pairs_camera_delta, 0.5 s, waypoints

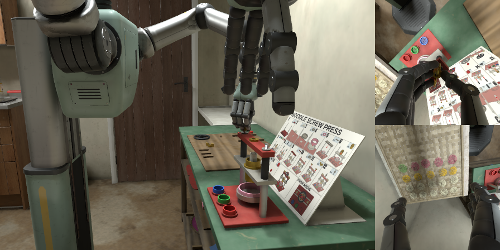R 81 -41 311, 0 97 22, -1 -22 97, 126, tips 0 -75 145, 23 74 147, 0 74 147, -23 74 147. L 198 -1 969, -4 98 18, 61 -12 78, 13, tips 0 15 145, 23 -7 145, 0 -16 147, -23 -13 146. Base. Camera 469, -1 -98 -22

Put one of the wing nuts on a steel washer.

R: position x=+0 y=+0 z=+0 rotation rx=-0.1 ry=+0.0 rz=+0.0 | L: position x=+0 y=+5 z=+1 rotation rx=+0.9 ry=+8.7 rz=+1.4 grip=-13 thumb thumb_x=+0 thumb_y=-10 thumb_z=-3 index index_x=+0 index_y=+0 index_z=+0 middle middle_x=+0 middle_y=+11 middle_z=-5 ring ring_x=+0 ring_y=+5 ring_z=-2 | base forward=+0 left=+0 turn_left=+0.0
